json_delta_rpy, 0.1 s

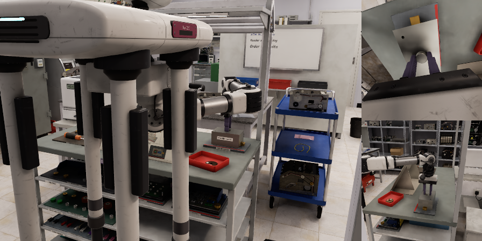R 810 -110 96, 0 -1 -100, -100 2 0, 27. Base. Camera -632 -476 514, 89 38 -25, 40 -92 1

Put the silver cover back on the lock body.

{"arm": {"position": {"x": 0.0, "y": -0.1, "z": -2.1}, "grip": 0.00}}
